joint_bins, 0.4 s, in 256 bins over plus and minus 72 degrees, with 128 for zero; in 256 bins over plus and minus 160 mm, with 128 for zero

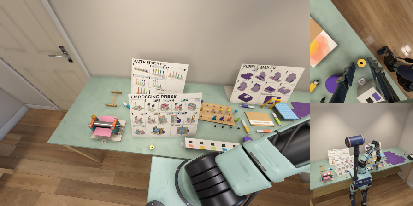R joints 64 47 -4 111 7 22 40, 204 -417 32, 0 -1 -100, -92 40 0, 41. Torso joints 428. Base. Head 6 53. Camera -6 143 756, 60 6 -80, 11 -99 0

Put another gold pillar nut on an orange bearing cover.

128 129 128 128 128 127 128 77 128 128 128 128 128 128
